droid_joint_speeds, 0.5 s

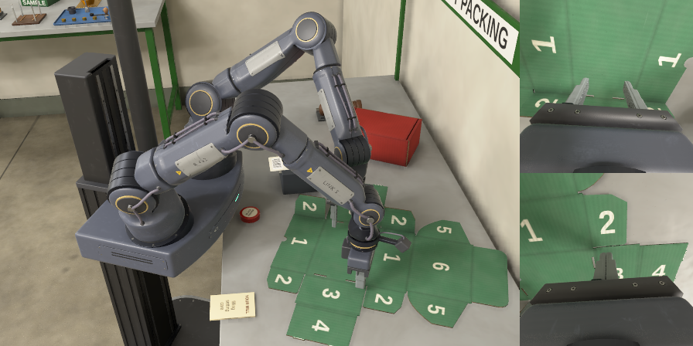R joints -16 61 -10 80 -15 44 22, 547 -99 38, 0 0 -100, 1 -100 0, 0. L joints -1 55 16 97 -49 46 -36, 478 90 48, -1 0 -100, -100 -5 1, 64. Torso joints 553. Base. Camera 686 -1029 986, -31 77 -56, 94 33 -6

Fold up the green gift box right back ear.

[0.26, 0.15, 0.03, -0.38, 0.01, 0.15, -0.25, 1.00, 0.00, 0.16, -0.08, -0.05, -0.09, -0.12, 0.02, 0.41, -0.001, 0.000, 0.000, 0.000]
